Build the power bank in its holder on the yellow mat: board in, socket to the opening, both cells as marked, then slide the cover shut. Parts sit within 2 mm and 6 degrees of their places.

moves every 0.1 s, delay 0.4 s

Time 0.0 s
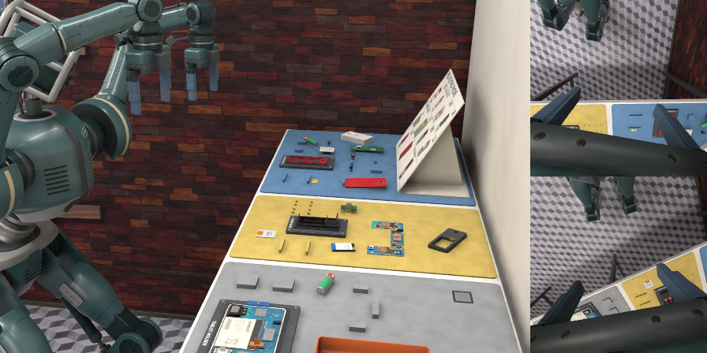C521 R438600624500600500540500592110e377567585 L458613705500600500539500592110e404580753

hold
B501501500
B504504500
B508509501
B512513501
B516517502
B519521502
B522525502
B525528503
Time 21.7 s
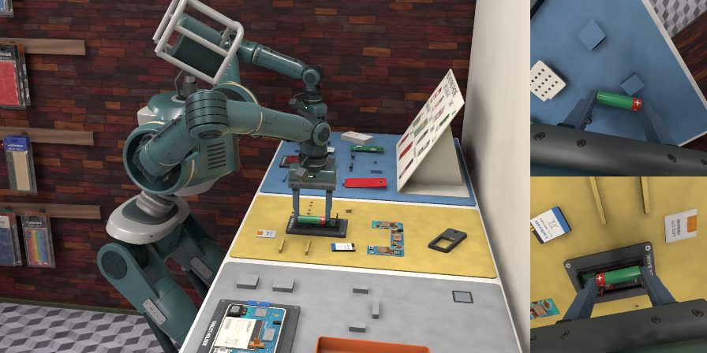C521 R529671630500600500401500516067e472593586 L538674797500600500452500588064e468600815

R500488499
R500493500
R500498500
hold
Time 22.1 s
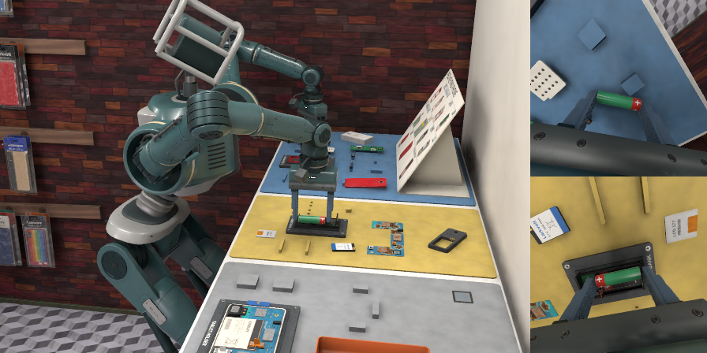C521 R529671630500600500401500516070e472593586 L538674797500600500452500588064e468600815

R500500500500500500480
hold
R500501500
hold
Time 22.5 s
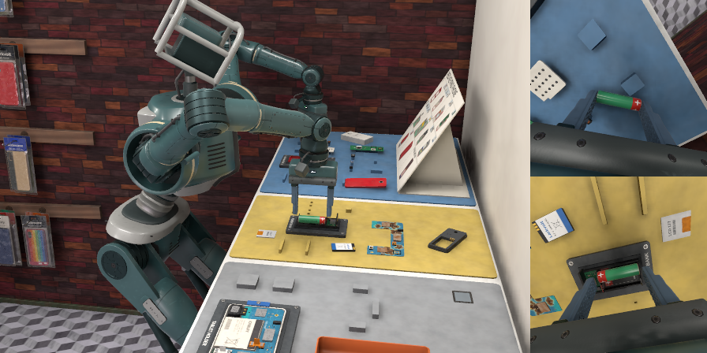C521 R529668630500600500401500516070e471592586 L538674797500600500452500588064e468600815

hold
R500505500
R500510500
R500512500
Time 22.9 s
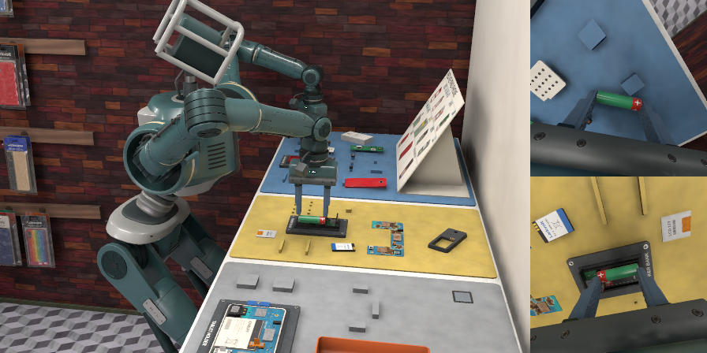C521 R529668630500600500401500516050e471592586 L538674797500600500452500588064e468600815

R500514500500500500500
R500513499
hold
hold
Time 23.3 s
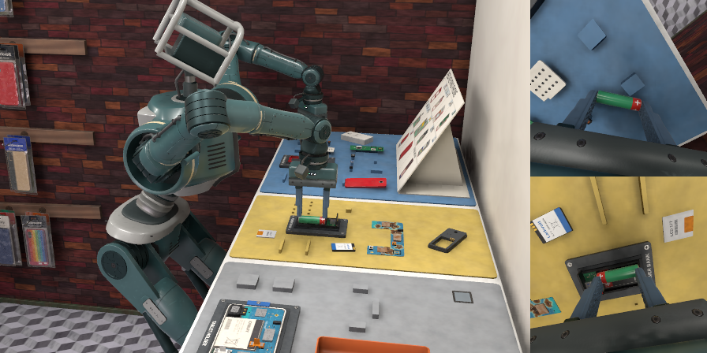C521 R529669630500600500401500516050e472593586 L538674797500600500452500588064e468599815

R500500499 L501495499
R500490499 L501489499
R500480500 L500478499
R499474500 L499469500
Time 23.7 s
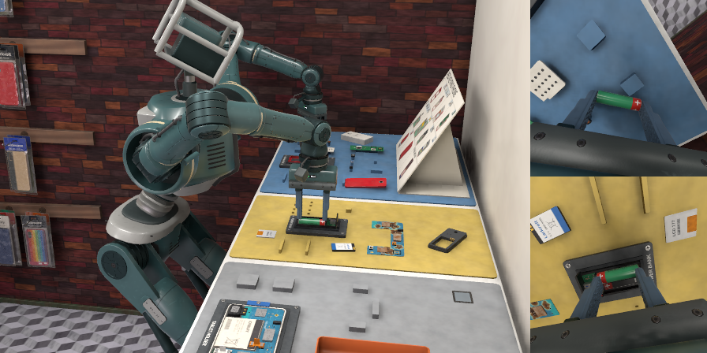C521 R529671630500600500401500516050e472593586 L538674797500600500452500588064e468599815

R500474500 L500467501
R500478500 L500470501
R500486500 L500482500
hold
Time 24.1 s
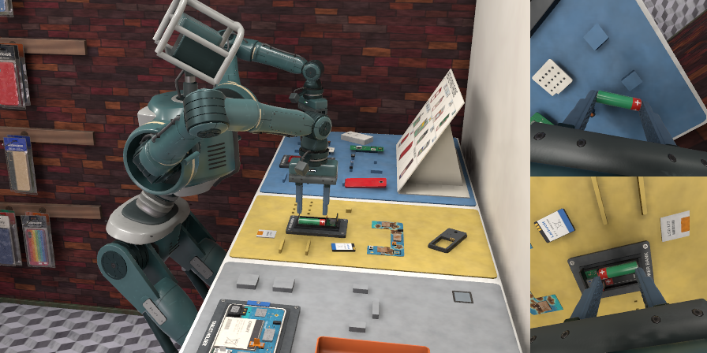C521 R529666630500600500401500516050e471592586 L538668796500600500452500588064e467599814

hold
hold
hold
B500500499
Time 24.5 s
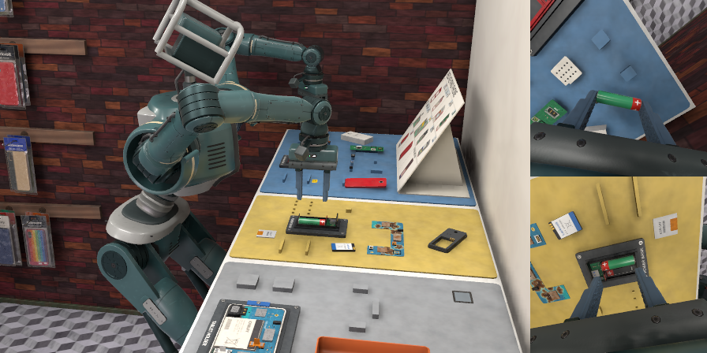C521 R529658630500600500401500516050e469590587 L538658797500600500452500588064e465597813

B498499493
B495497482
B491494467
B488492454
B485491443
B482490435
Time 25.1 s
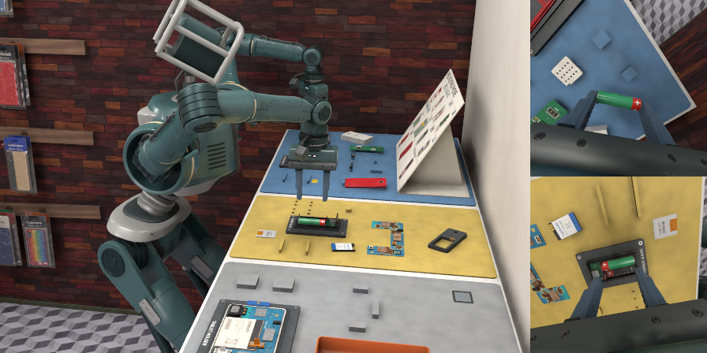C521 R529658630500600500401500517050e468590587 L539658796500600500452500588064e466597813

B480489428
B480488424
B480489423
B480489424
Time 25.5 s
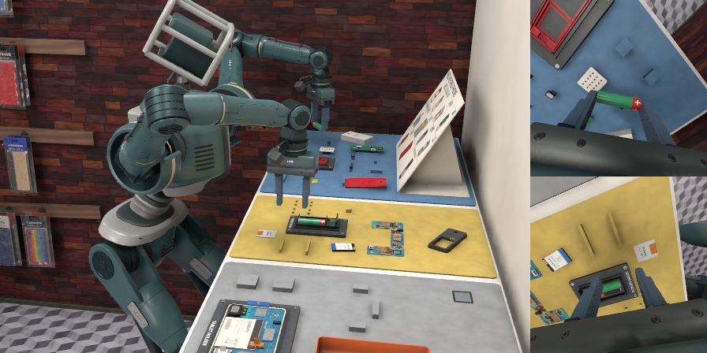C521 R514658619500600500404500529050e449590584 L545658783500600500464500593064e474597808

B480489427
B482490434
B485491443
B488493454
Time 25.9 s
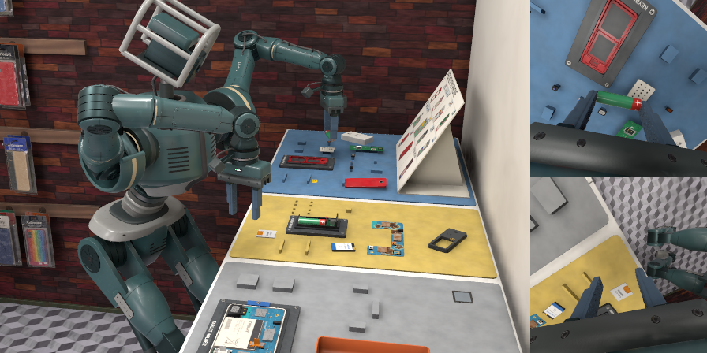C521 R486658604500600500413500549050e414590584 L551658757500600500485500599064e488597798

B491495466
B495497479
hold
hold
